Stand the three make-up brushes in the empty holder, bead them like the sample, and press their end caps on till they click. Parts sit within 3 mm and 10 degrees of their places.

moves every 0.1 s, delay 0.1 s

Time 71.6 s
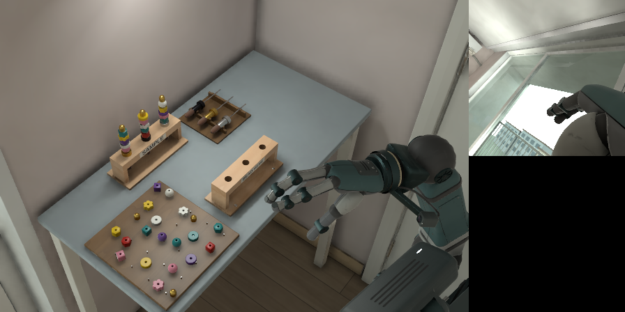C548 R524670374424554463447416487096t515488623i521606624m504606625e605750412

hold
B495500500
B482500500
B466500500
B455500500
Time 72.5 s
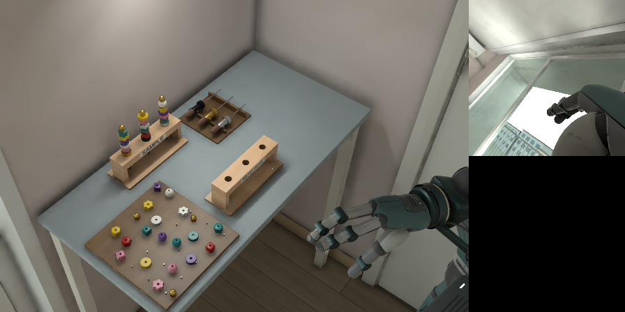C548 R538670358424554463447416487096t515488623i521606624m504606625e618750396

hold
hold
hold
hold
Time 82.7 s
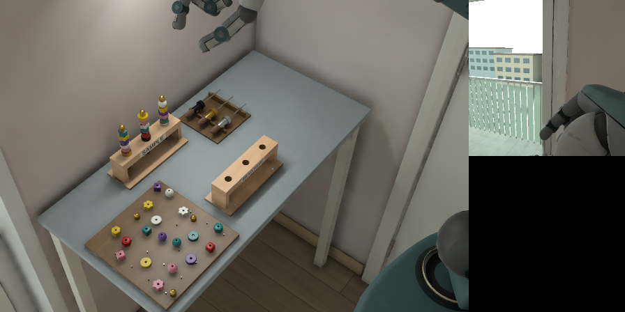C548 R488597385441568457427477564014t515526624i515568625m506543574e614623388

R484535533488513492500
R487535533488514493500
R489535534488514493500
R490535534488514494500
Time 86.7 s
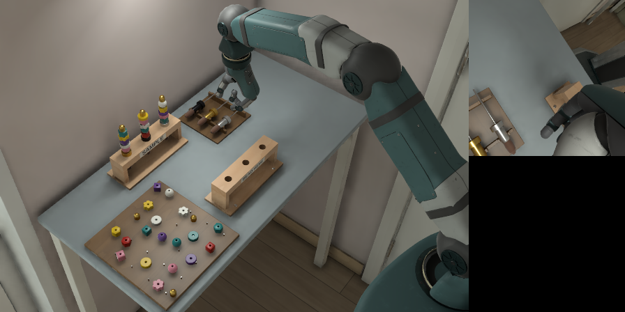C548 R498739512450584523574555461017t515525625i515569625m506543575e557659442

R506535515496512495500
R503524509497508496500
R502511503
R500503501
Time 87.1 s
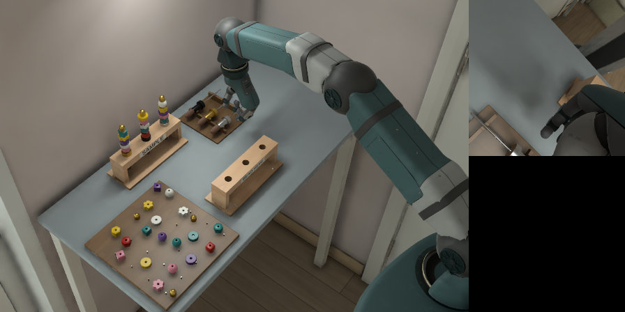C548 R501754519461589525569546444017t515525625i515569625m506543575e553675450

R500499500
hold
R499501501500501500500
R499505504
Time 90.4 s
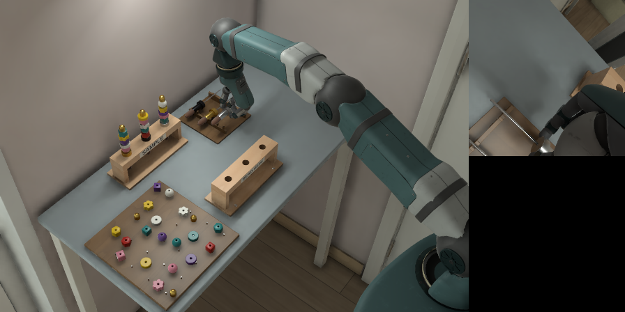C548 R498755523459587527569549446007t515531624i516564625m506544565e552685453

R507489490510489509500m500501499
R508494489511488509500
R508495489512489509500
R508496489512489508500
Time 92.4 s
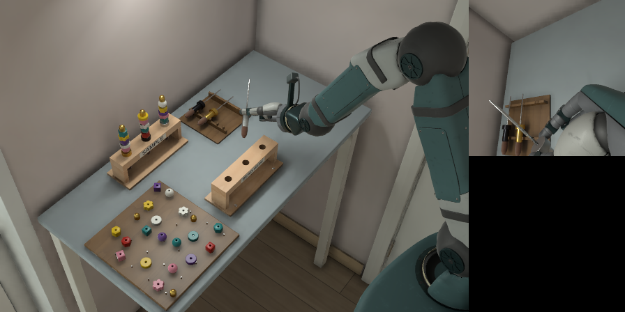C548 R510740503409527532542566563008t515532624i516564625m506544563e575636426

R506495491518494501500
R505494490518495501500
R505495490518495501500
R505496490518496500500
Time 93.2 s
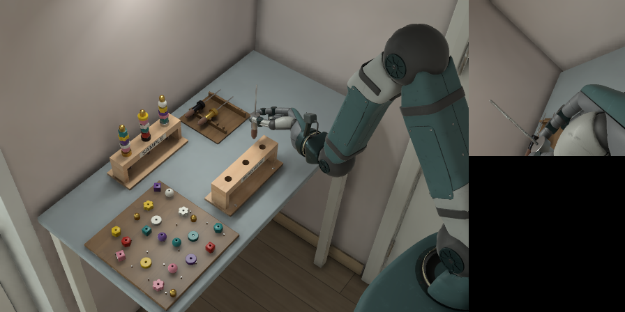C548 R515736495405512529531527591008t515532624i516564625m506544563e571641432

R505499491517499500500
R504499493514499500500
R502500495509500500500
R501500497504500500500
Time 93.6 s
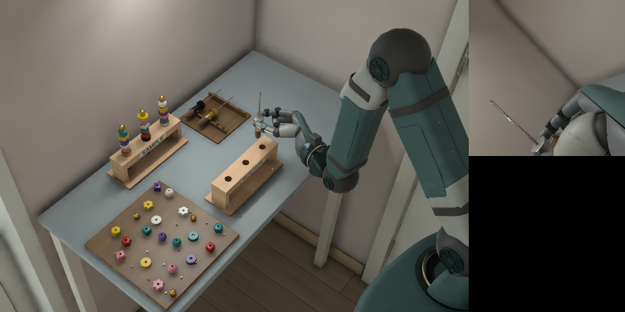C548 R517735492404505529529502596008t515532624i516564625m506544563e567647437

hold
hold
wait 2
R502502498
R505505495t502510497i501490497
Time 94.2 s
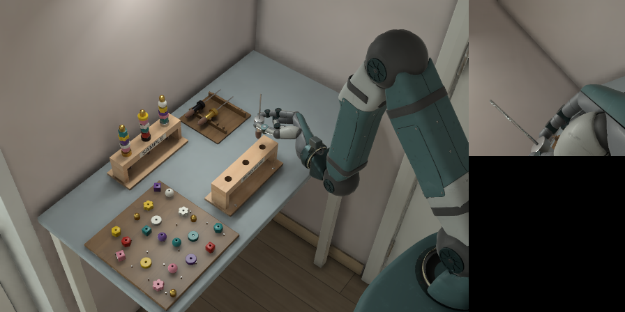C548 R517735491404505529529501596008t515532624i516564625m506544563e567648438

R506506493t502509498i501492498
R505507493t502508498i501493498
R503510495t501507498i501494498
R501513498t500506498i500494499
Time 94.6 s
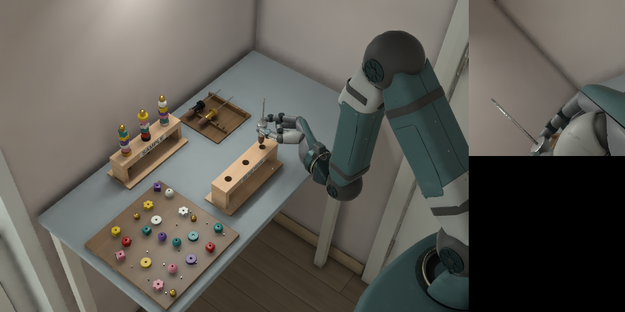C548 R519737489404505529529501596008t516531624i515565625m506544563e566650440

R500515500i500495499
R500516500m500500501
R500518500t501505499
R500519500m500500502
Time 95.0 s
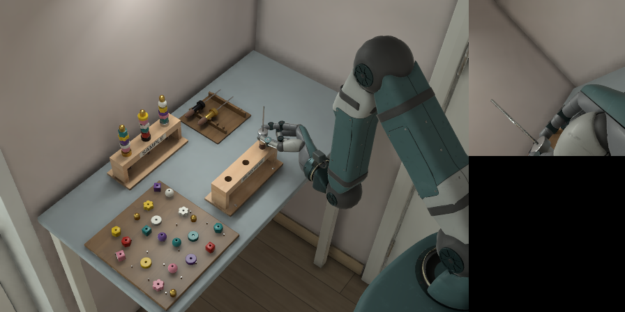C548 R520743488404505529529501596009t516531624i515565625m506544563e563655444

R500518500499500497500t501504499
R500514500498500493500
R500508500497500489500
R500504500496499487500t500503499i501496499
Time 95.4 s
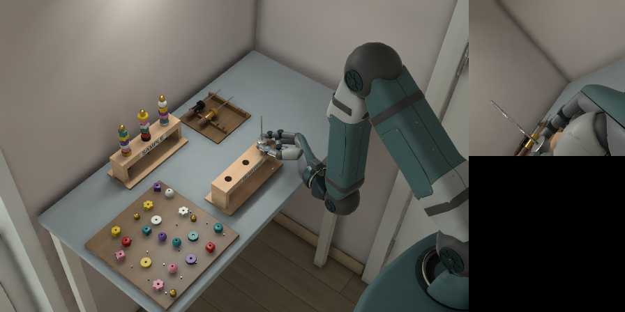C548 R520750488405508529529501596009t516531624i515565625m507544565e561660446

R500502500497499491500t500501500i500499500
Rt500499500i500501500
Rt500497500i500503500
Rt500496500i500504500
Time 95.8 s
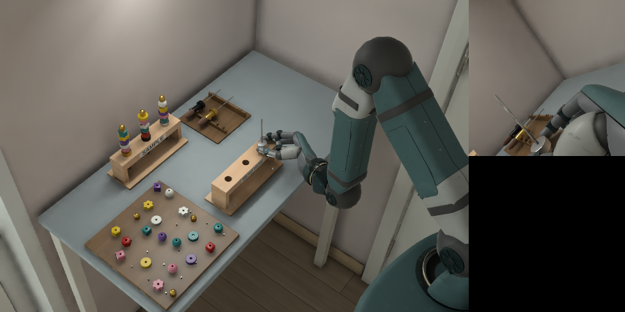C548 R520752488406522527528500596010t516530624i515566625m506544565e563655444

hold
Ri500501500
hold
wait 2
R500490500
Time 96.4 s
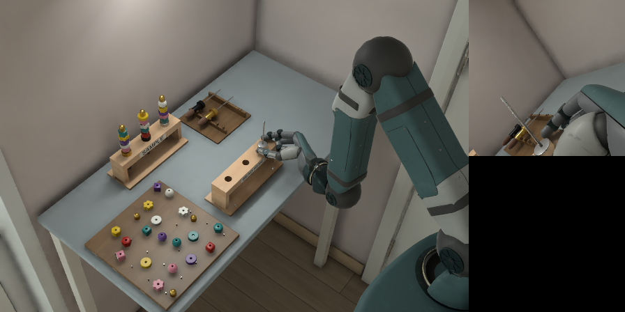C548 R520752488406522527528500596015t516527624i515570625m506544565e563655444

R500478500
R500462500t500499500m500499502
R500453501500500499500t500498500m500499505
R497455504501499496500m500500506
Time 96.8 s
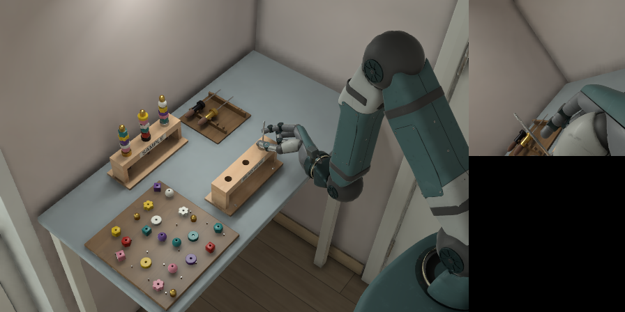C548 R520744488406522527528500596015t516527624i515569625m506544565e567647438

R494464508501498492500m500500506
R489478513502497487500m500500504
R486489516503496484500
R485498518503495482500m500500502
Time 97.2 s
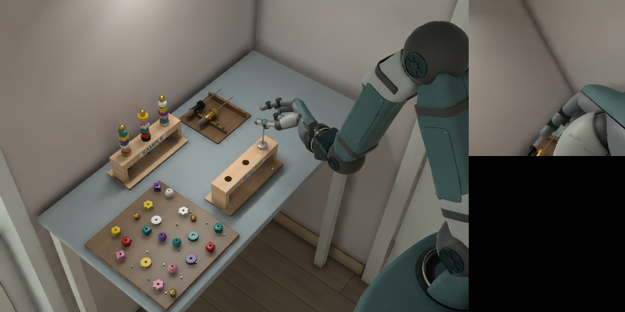C548 R517729491409532526526496596017t516525624i515570625m507543572e577634425

R485501518502495482500
R485503518502494482500
R485505518503494482500
R485508518503493483500
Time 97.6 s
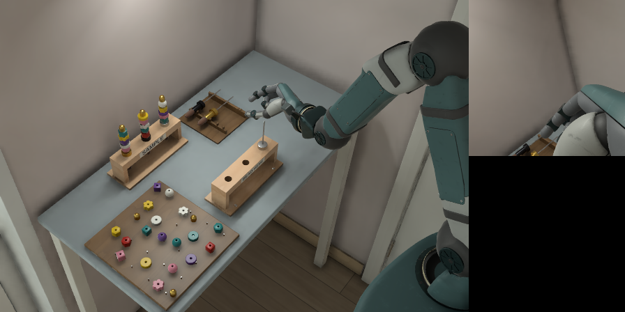C548 R511730499418553521517486598017t516525624i515570625m507543574e578633423

R485509518502493483500
R485509518502492483500
R485508518502492483500
R485509518502491484500
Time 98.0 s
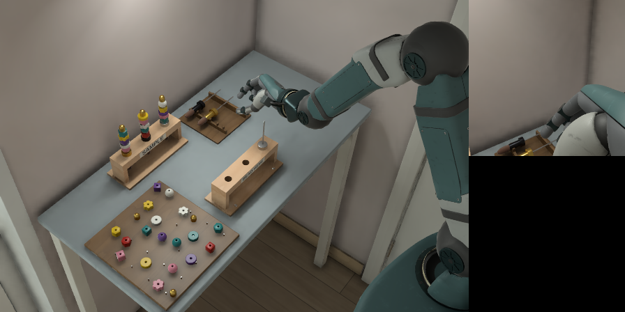C548 R505734506432571516502480598017t516525624i515570625m507543574e575635426

R485509518502491484500
R485510518502491484500
R485510518502490484500
R484509517502490485500
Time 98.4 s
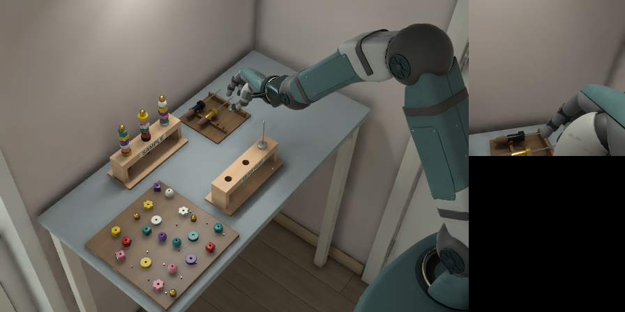C548 R499739513449585510485479597017t516525624i515570625m507543574e571640430

R484509517502489485500
R484510518501489485500
R484510518501489485500
R484510518501488486500
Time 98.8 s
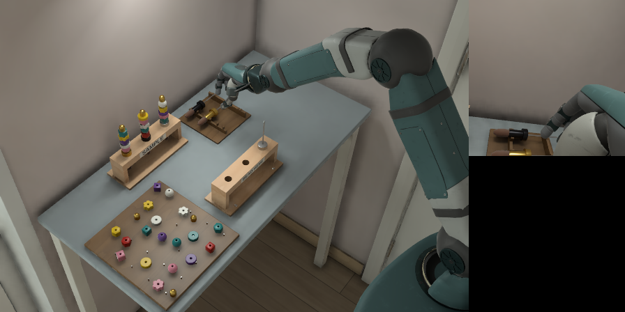C548 R493743520468595506465483592017t516525624i515570625m507543574e566647436

R484510517501488486500
R484510517501488487500
R484510517501487487500
R484511517501487487500
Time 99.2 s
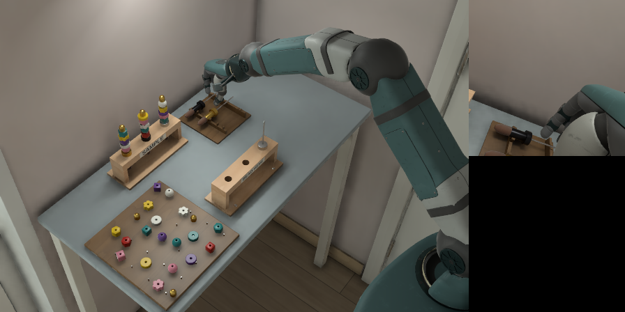C548 R487748527487599503447491584017t516525624i515570625m507543574e560656443

R484511517500487487500
R484511517500486488500
R485511516500487489500
R488510514500489491500
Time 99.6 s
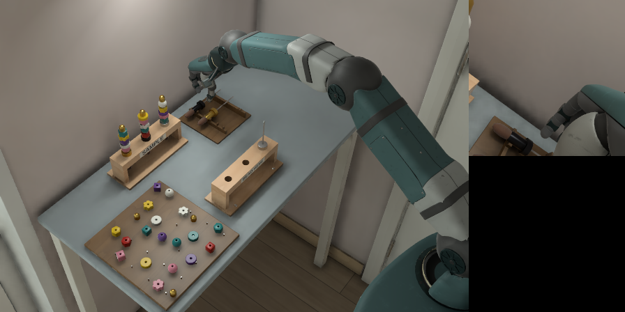C548 R482752533504600502433501574017t516525624i515570625m507543574e554672449

R492508510500492494500
R496504505501495497500
hold
hold
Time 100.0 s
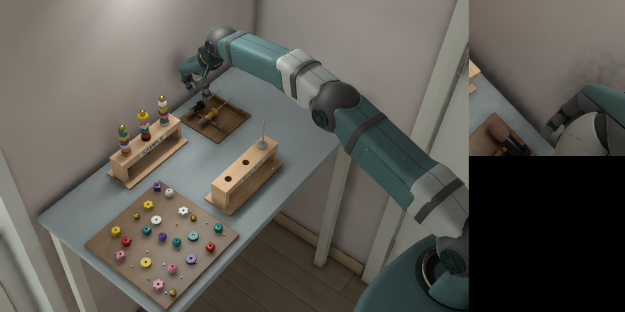C548 R478756538516599503423510563017t516525624i515570625m507543574e550689453

hold
R501506499
R502511498
R503514499
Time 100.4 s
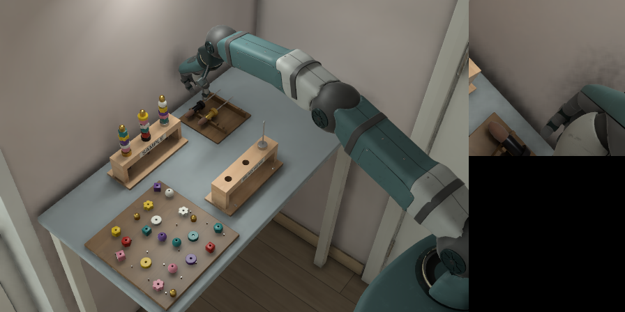C548 R478757538516599504423510563017t516525624i515570625m507543574e550689453

R503515501500501500500
R503515501
R502513500
R501507500
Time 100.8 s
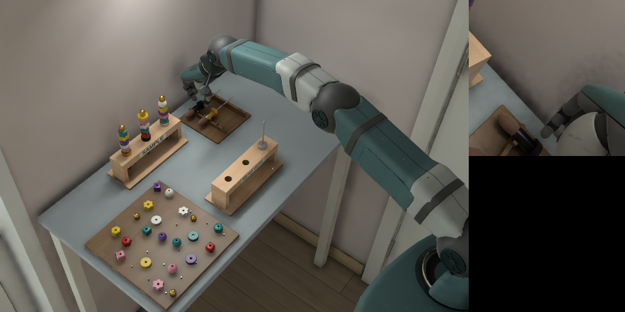C548 R479763538516599504423510564017t516525624i515570625m507543574e550690454

hold
hold
Rt500504500i500495500
hold
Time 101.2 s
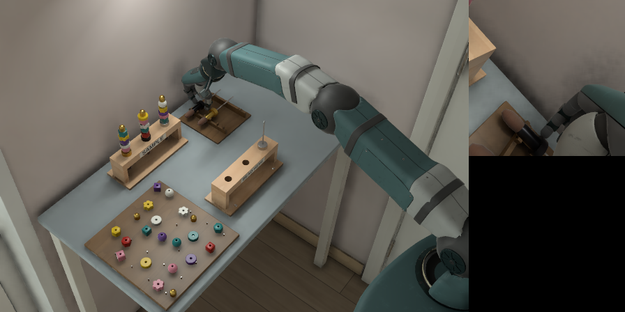C548 R479765538516599504423510564016t516525624i515569625m507543574e550690454

R500500500i500495500
Rt499503500i500495500
Rt499503500i500495500
Rt500501500i500497499
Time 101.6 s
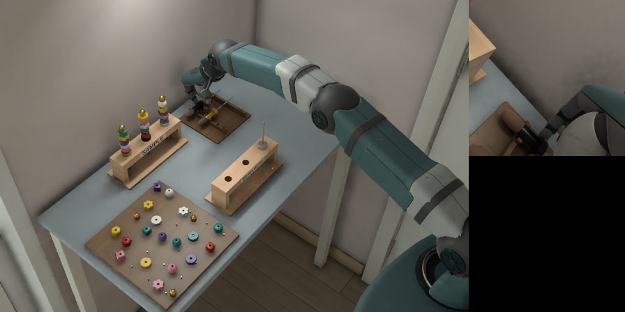C548 R479765538516599504423510564010t515528624i515564626m507543574e550690454

Rt501506498i501493497m500500498
Rt501512497i502489496m500500497
Rt501513496i502488496
Ri502489497m500500497
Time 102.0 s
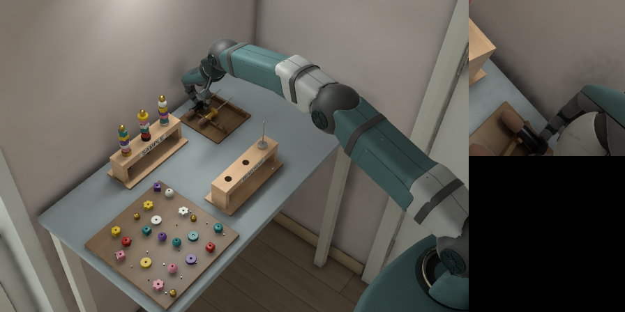C548 R479765538516599504423510564009t515529624i515563625m507544573e550690454

Rm500500497
Rm500500497
Ri502488496m500500497
R500498500
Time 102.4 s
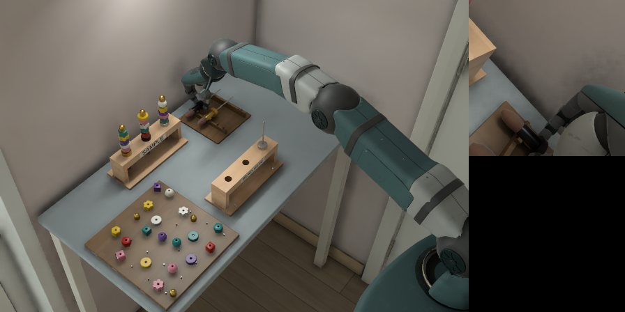C548 R479765538516599504423510564008t516530624i516563625m507544569e550690454

R501489499t501511497m500500497
R501479498501499500500
R503474492505495500500i501488497m500500497
R506477484509491500500
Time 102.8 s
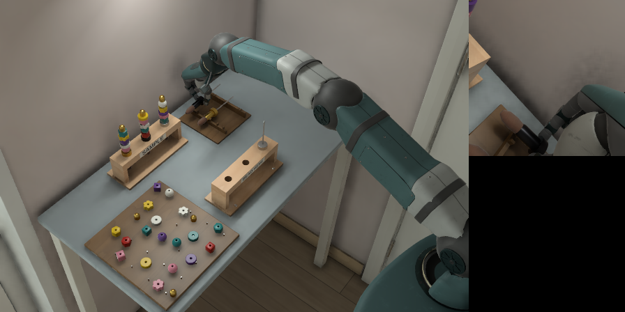C548 R480759538516599505423509563009t516530624i516563625m507544566e551687453

R509483478512489501500
R511489475513488500500m500501498
R511492474514487500500
R511492474514488500500
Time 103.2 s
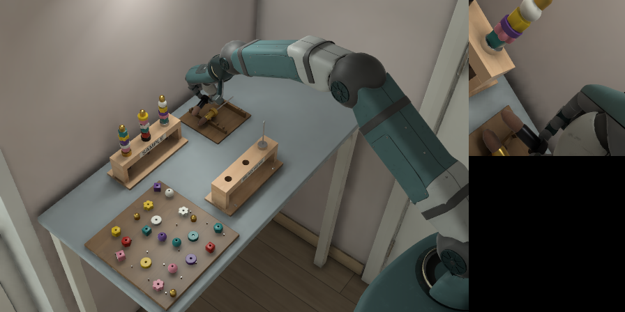C548 R483753530512596525413498550009t516530624i515563625m507544563e555666446

R511492474514488500500
R511493475515488499500
R511494476515489499500
R511494475515489499500
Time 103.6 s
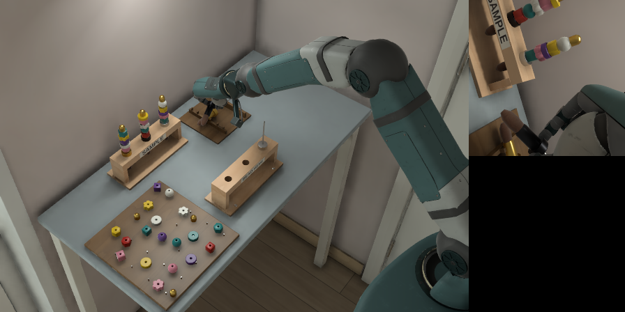C548 R488749520506588547406489533009t516530624i515563625m507545563e559652437

R511493475516490499500
R511493476516490499500
R511493476516491498500
R511494476517491498500
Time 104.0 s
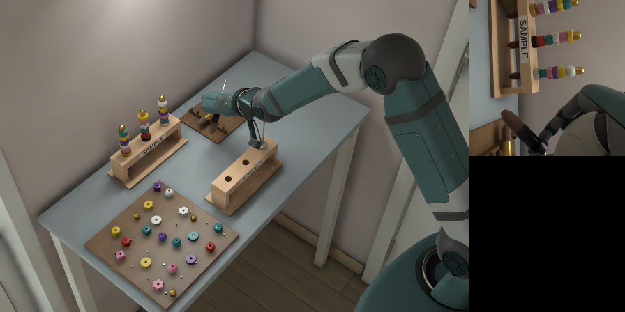C548 R492746510499575567402485515009t516530624i515563625m507545563e563645431

R511494476517491499500
R511494477517492499500
R511494477517492498500
R511494477518493498500
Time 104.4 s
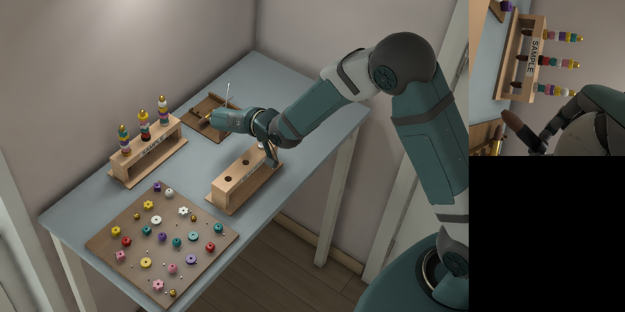C548 R496742501491556582401485499009t516530624i515563625m507545563e565641426

R511494476518493499500
R512494477518494499500
R512494477518495499500
R511494477519495499500
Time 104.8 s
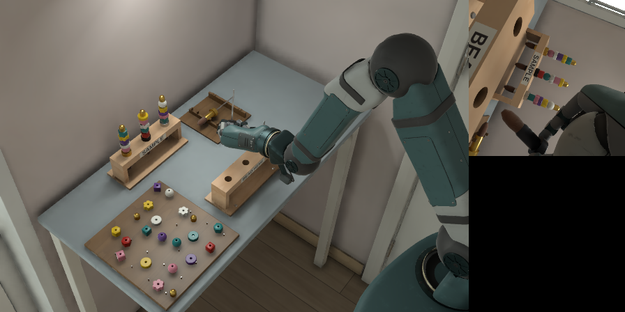C548 R501738491483533593402489487009t516530624i515563625m507545563e564640424

R511496477519496499500
R511497478519496499500
R511499478519497499500
R510500478519497500500
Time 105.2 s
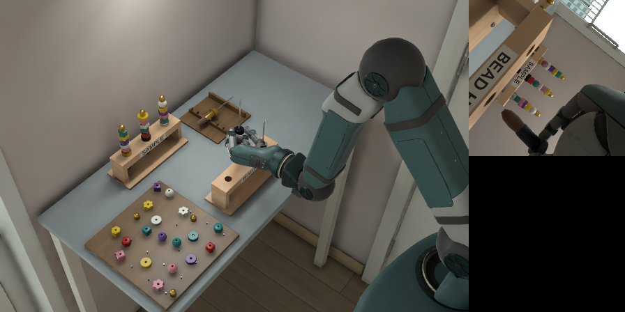C548 R505736482478507597403495478009t516530624i515563625m507545563e561642425

R508501482515498500500
R506501487511499500500
R504500493506500500500
R502500498503500500500
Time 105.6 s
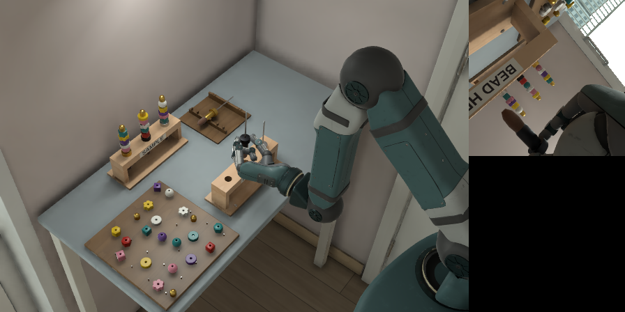C548 R508735475475489596403500475009t516530624i515563625m507545563e555648427

hold
hold
R498506500501500501500t501510498i502489497
R497513499t501508498i501491497
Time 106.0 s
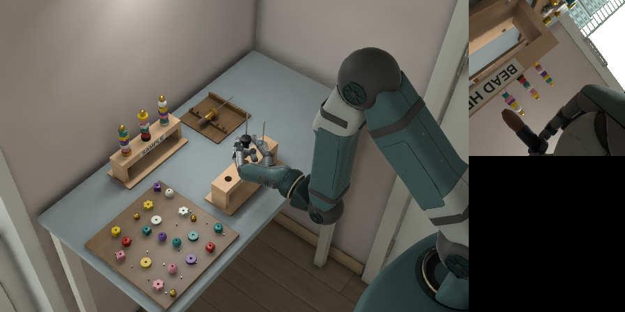C548 R508735475475487596403500475009t516530624i515563625m507545563e554649428

R497516499501499500500t501507499i501493498
R499516499t501507498i501494498
R500517499500500500500t501506499i501495499
R500519500499500500500m500500501
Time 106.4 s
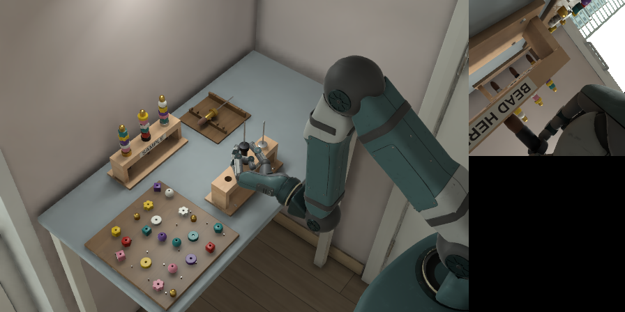C548 R507741474475486596403500475010t516529624i515563625m507545563e549655430

R500518500496500499500t501506499i500496499
R500516500491500498500t501506499m500500502
R501512500486500496500
R500509500483500495500t503506499
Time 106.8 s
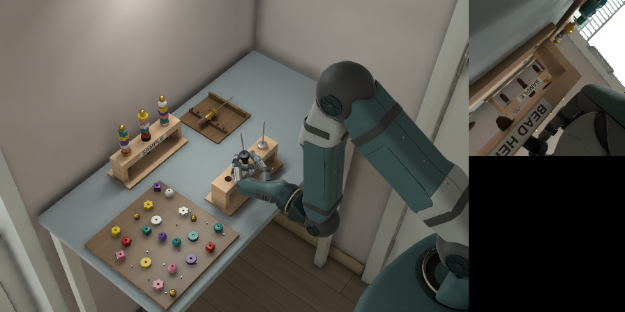C548 R508749474474494596403500474011t514528625i515562625m507545564e547660433

R499506500482501495500i500497499m500500501
R499504500483501496500t502505499i500498500
R499502499489501498500t501502499i500499500
R499501499t500500499i500502500m500500499
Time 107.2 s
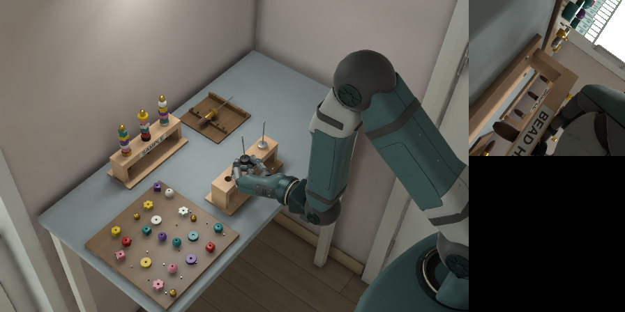C548 R508752474476518595403500476012t514526625i515562625m507544565e552651429

R499501500t500498500i500504500
Rt500497500i500506500
hold
hold
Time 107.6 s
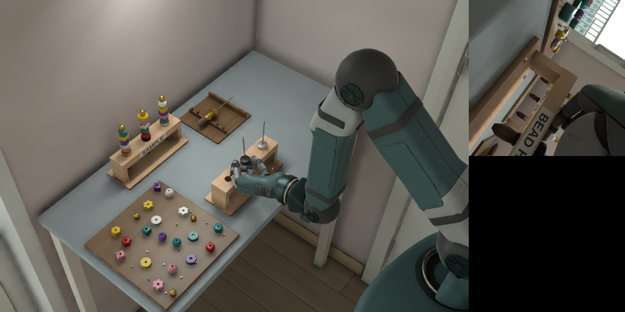C548 R508753474476520595403500476017t514523625i515566625m507544564e553650428

Ri500502500m500500501
hold
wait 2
R500488500
R500475500
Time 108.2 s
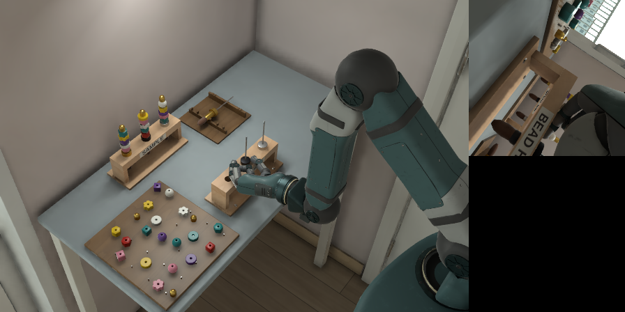C548 R507753474476520595403500476019t514522625i515569625m507544565e553650428

R501460500499500500500t501501500m500499504
R500453500t501502500m499500506
R499456505497501500500m499500506
R497467510493502500500m500500502
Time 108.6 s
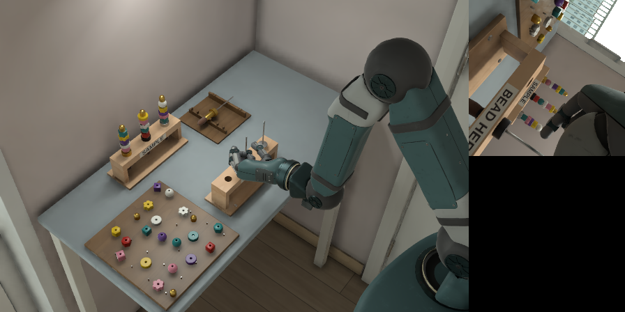C548 R507738474476521595403499476018t514523625i515569625m507544568e564638419

R493483518488504501500m500500502
R491497522484506502500m500500502
R490505525482507502500
R490508526482508502500m500500502
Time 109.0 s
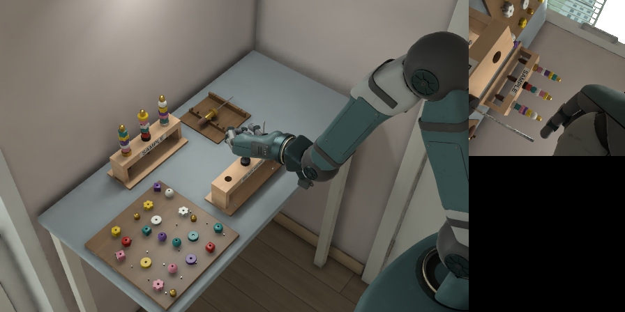C548 R505731480481535592402495482017t515524625i515569625m506544571e573631413

R490508526483508502500m500500502
R490508526483509502500
R490508526483509502500
R490509526483509502500
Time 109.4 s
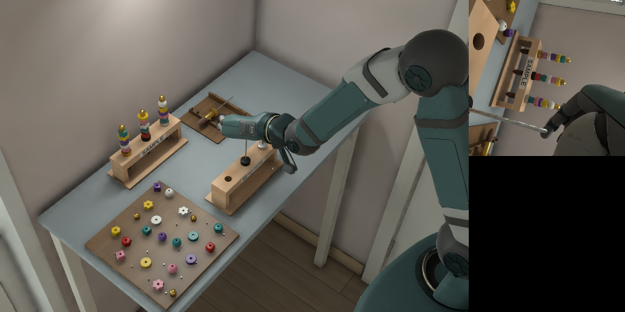C548 R501735491490557582401489496017t515524625i515569625m506544574e572633417

R490509526484510502500
R490509526484510502500
R490509526484511502500
R490509526484511502500
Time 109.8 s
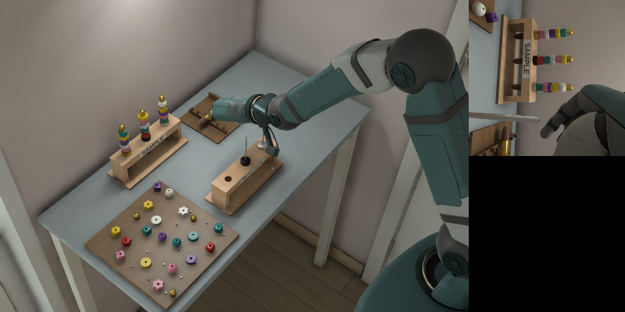C548 R497739501499574567402488512017t515524625i515569625m506544574e569637423

R490510526485511502500
R490510526485512502500
R491511527485512502500
R491512527486513502500
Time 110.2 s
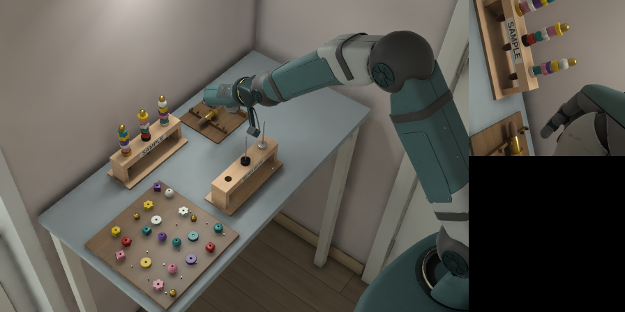C548 R493744511507588547405490531017t515524625i515569625m506544574e565643430

R490513527486513502500
R490513527487513502500
R491514527487513501500
R492514525487513501500
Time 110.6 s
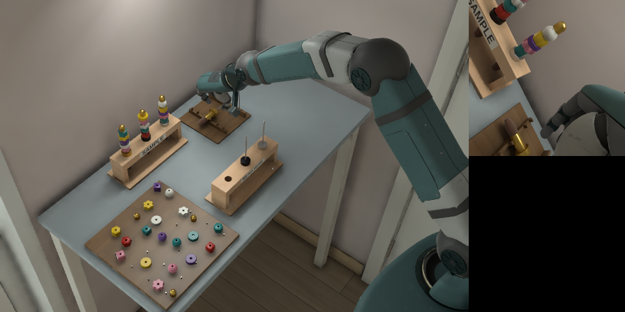C548 R490750522511596526413497550017t515524625i515569625m506544574e560654439

R493513521490511501500
R495511515493508501500
R498506508
hold
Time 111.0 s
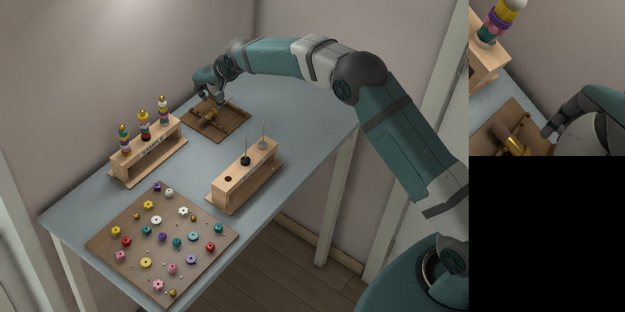C548 R487755530513599509422505563017t515524625i515569625m506544574e556667447

hold
R500500500
R500501500500500500500
R501506500
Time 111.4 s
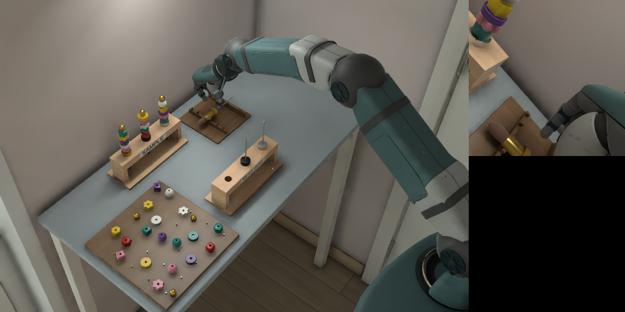C548 R487756531513599508423505563017t515524625i515569625m506544574e555668448

R503511499500501500500
R503514500
R503515500
R502514501
